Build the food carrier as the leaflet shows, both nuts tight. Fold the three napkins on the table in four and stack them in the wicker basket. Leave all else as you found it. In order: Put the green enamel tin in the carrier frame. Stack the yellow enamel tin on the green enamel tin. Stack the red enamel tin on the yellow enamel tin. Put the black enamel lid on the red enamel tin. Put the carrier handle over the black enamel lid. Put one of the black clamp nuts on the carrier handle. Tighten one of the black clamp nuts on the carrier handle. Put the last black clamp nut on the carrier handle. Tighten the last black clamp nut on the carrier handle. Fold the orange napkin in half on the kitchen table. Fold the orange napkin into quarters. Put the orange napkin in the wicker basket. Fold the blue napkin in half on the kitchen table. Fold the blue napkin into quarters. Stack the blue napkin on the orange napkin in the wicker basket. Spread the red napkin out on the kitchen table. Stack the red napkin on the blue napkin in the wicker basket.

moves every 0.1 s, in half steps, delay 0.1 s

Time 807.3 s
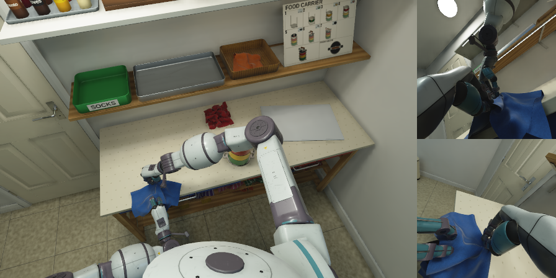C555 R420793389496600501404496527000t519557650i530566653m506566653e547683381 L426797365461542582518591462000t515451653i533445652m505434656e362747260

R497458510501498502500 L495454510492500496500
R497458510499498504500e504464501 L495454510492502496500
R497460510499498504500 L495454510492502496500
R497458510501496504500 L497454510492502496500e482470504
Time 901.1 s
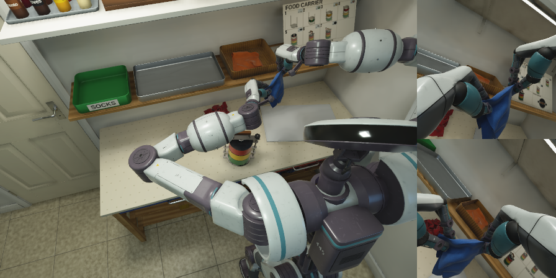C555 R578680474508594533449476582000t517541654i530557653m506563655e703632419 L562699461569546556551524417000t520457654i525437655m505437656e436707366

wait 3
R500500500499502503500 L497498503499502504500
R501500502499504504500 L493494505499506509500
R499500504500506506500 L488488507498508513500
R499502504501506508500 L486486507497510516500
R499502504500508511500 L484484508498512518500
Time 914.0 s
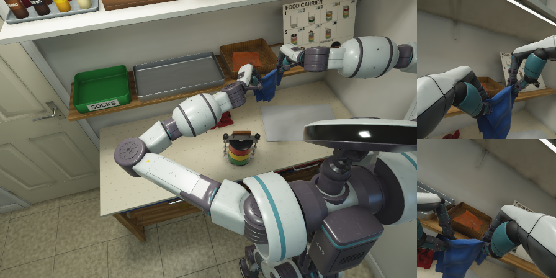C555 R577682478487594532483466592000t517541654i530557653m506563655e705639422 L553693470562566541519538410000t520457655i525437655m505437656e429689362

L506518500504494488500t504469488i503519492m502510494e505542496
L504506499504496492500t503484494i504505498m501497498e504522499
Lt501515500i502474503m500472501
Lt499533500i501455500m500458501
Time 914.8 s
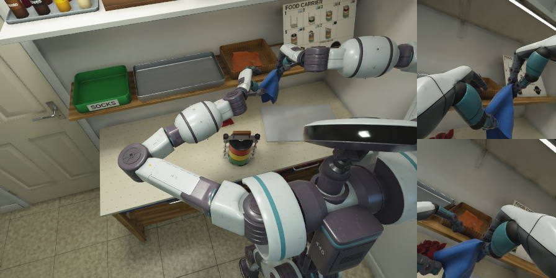C555 R577682478487594532483466592000t517541654i530557653m506563655e705639421 L555696470567558546527539412083t522493654i530390655m506390655e430697361

Lm500499500
hold
hold
hold
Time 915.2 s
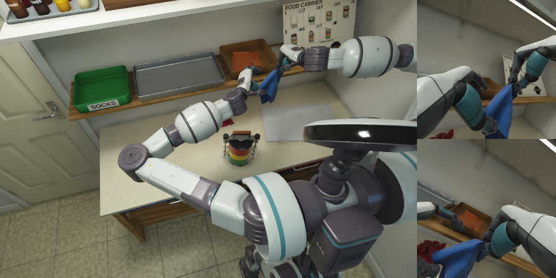C555 R577682478487594532483466592000t517541654i530557653m506563655e705639421 L555696470567558546527539412087t522496653i530389655m506388654e430697361

hold
hold
hold
hold
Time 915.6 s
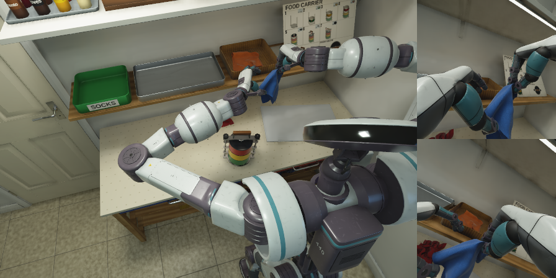C555 R577682478487594532483466592000t517541654i530557653m506563655e705639421 L555696470567558546527539412087t522496653i530389655m506388654e430697361

hold
hold
hold
hold
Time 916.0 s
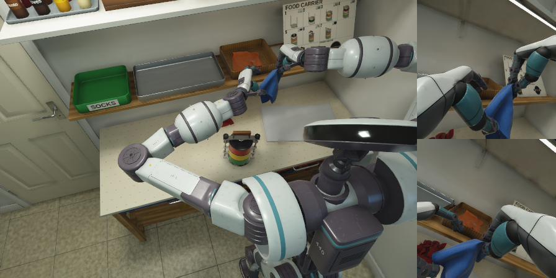C555 R577682478487594532483466592000t517541654i530557653m506563655e704639421 L555696470567558546527539412087t522496653i530389655m506388654e430697361

hold
hold
hold
hold
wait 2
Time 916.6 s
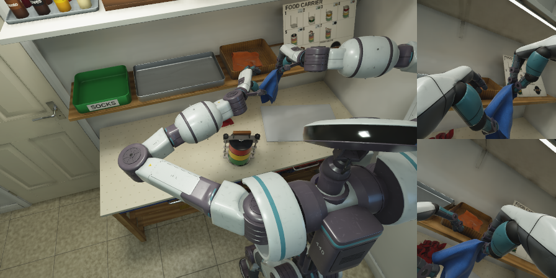C555 R577682478487594532483466592000t517541654i530557653m506563655e705639421 L555696470567558546527539412087t522496653i530389655m506388654e430697361

L501500497503496501500i500501500m500501500
L502500495506490500500t500498500i500502500
L503502490510482498500t500493500i500505500m500502500
L503500486512478498500t500497500i500503500m500503500
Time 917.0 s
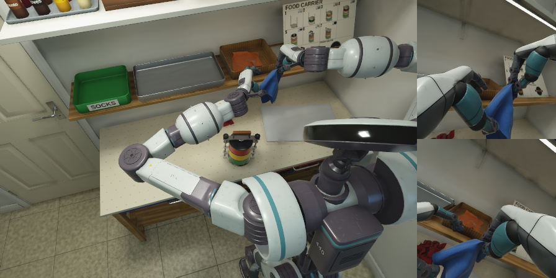C555 R577682478487594532483466592000t517541654i530557653m506563655e705639421 L555696470565557550529541414086t522496653i530390654m506389654e431699361

L507498483514476497500t500498500i500502500m500502500
L507500485514476497500t500495500i500505500m500504500
L505502485514476497500t500499500i500501500m500502500
L505500485514476497500t500497500i500503500e530538523
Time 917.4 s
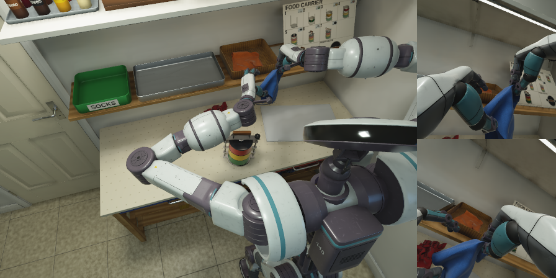C555 R577682478487594532483466592000t517541654i530557653m506563655e705639421 L555696467557551564543548424078t522491653i530393654m506392654e435709364

L505500485514476497500t499500500i500499500m500501500e534536528
L506500487514476497500t500499500i500502500e539538531
L508504487512476498500t500494500i500505500m500502500e543544531
L508500487514476497500t500498500i500502500m500503500e543538531
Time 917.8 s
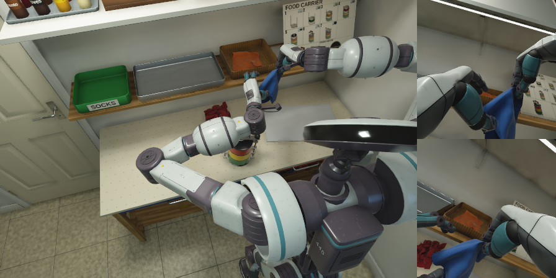C555 R577682478487594532483466592000t517541654i530557653m506563655e704639421 L556696465545543578556554437074t521489653i530395655m506394654e441717369

L505502490512480498500i500501500m500501500e537532527
L504502494508484499500t500496500i500503500m500503500e529524521
L504504501t500499500i500501500
L506506506t500498500i500502500m500501500
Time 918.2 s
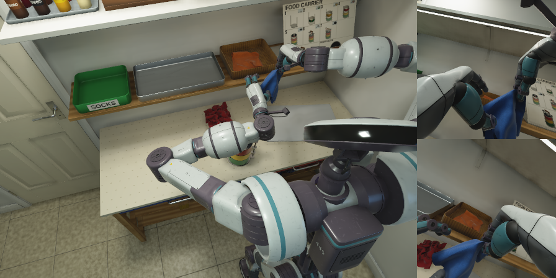C555 R577683478487594532483466592000t517541654i530557653m506563655e704639421 L556696463534536587565557450068t522486653i530398655m506396654e448723374

L506510511t500492500i500506500m500503500
L506508511t500498500i500503500
L506508511t500501500i501500500m500501500
L506510511t500498500i500503500m500502500
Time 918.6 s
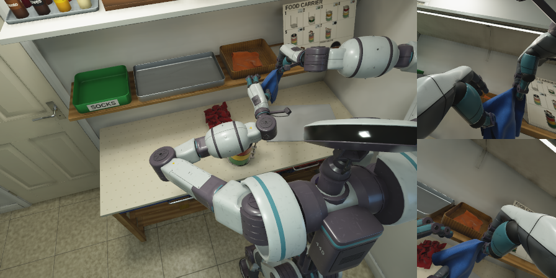C555 R577682478487594532483466592000t517541654i530557653m506563655e704639421 L557697465533536587566558451058t522480653i529404655m506399654e450725375

L506508511t500499500i500501500
L505506509m500505500
L504504505t500496500i500503500m500502500
Lt499500500i500499500m500503500
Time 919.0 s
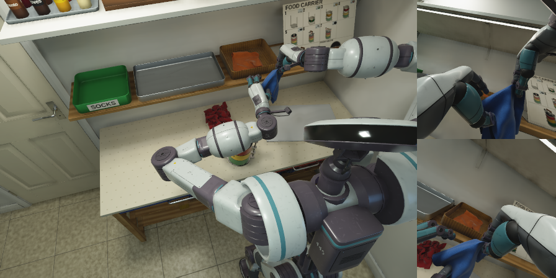C555 R577682478487594532483466592000t517541654i530557653m506563655e704639421 L558699467533536587566558451057t522480653i530404655m506401654e452726376

Li500499500
Lt500502500
hold
hold
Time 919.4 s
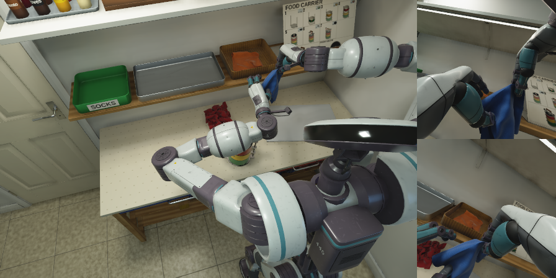C555 R577682478487594532483466592000t517541654i530557653m506563655e704639421 L559699467533536587566558451055t521479654i530404655m506404654e452726376

hold
hold
hold
Lt500499500
L504500501t500495499i500503500m500501500
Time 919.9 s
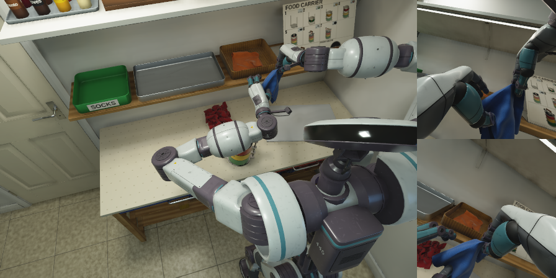C555 R577682478487594532483466592000t517541654i530557653m506563655e704639421 L559699467533536587566558451056t521480654i530404655m506404654e452726376

Lt500498500i500501500
L506500500t500496500i500505500m500505500
L504500501t500496500i500505500
L504500501i500505500m499505500
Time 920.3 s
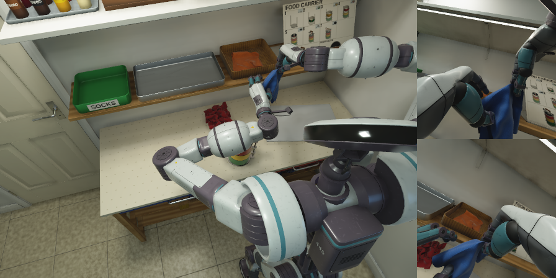C555 R577682478487594532483466592000t517541654i530557653m506563655e704639421 L560699467533536587566558451049t522476653i530407655m506407654e453726377

L504500501t500496500i500505500m499505500
Lt500497500i500505500m500505500
L502502499t500497500i500505500m500505500
L501502497t500495500i500505500m500505500e499496503
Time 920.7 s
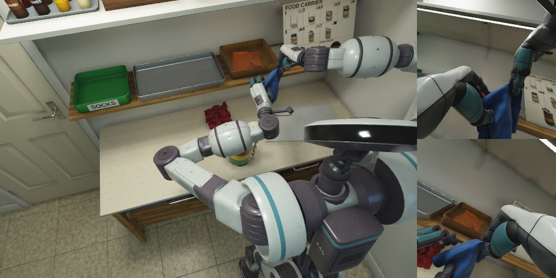C555 R577682478487594532483466592000t517541654i530557653m506563655e704639421 L561699467533536587566558451038t522472653i530414655m506413654e454727378

L503502497i500505500m500505500e501496504
L502502499t499495500i500505500m500505500
L502504499t499496500i500505500m500505500
L502504499t500495500i500505500m500505500
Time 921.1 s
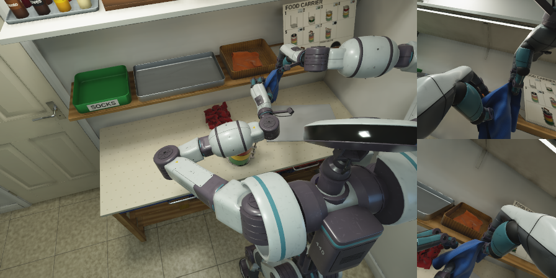C555 R577682478487594532483466592000t517541654i530557653m506563655e704639421 L561700467533536587566558451027t521467653i530420655m506419654e454726378

L501502497t500496500i500505500m500505500
L501502497t500495500i500505500m500505500
L504502499t500495500i500505500m500505500
L504502499t500495500i500505500m500505500
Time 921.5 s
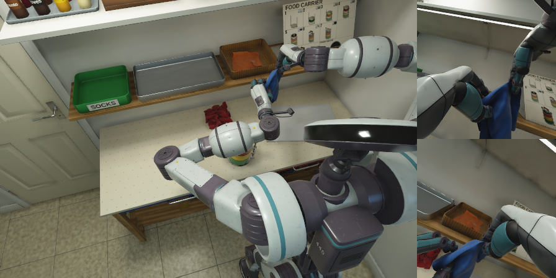C555 R577682478487594532483466592000t517541654i530557653m506563655e704639421 L561700466533536587566558451018t521462653i530425655m506424654e454727378

L502504499t500495500i500506500m500505500
L501504497t500495500i500506500m500505500
Lt500495500i500506500m500505500
Lt500495500i500506500m500505500
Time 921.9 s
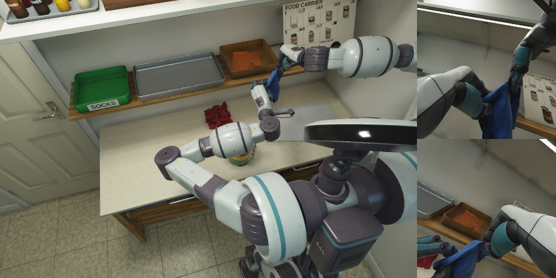C555 R577682478487594532483466592000t517541654i530557653m506563655e704639421 L562701466533536587566558451004t522456653i530432655m506431655e454728378

Lt500495500i500507499m500505500
Lt500494500m500506500
Lt500494498i500506498m500502499
Lt501483494i499513495m501505497
